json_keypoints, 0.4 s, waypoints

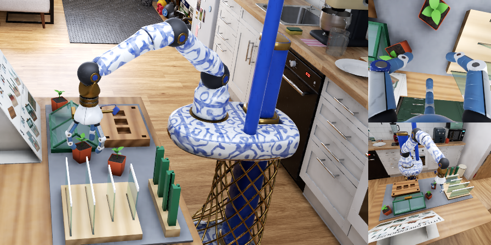R 562 270 999, -1 0 -100, 35 94 -1, 76, tips 0 -46 146, 40 23 146, -40 23 146. Base. Camera 702 1729 1873, -27 -85 -46, -96 24 12
{"arm": {"points": [563.0, 270.0, 1119.5, 544.9, 224.8, 999.8, 578.8, 314.2, 999.1], "thumb": [0.0, -46.1, 146.3], "index": [39.6, 22.7, 146.1], "middle": [-39.6, 22.7, 146.1]}, "base": [0.0, 0.0, 0.000]}

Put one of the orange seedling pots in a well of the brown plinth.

{"arm": {"points": [462.1, 264.0, 1120.5, 440.8, 220.4, 1000.7, 481.8, 307.3, 1000.3], "thumb": [0.0, -46.2, 146.3], "index": [40.0, 22.8, 146.1], "middle": [-40.0, 22.8, 146.1]}, "base": [0.2, 0.0, 0.000]}
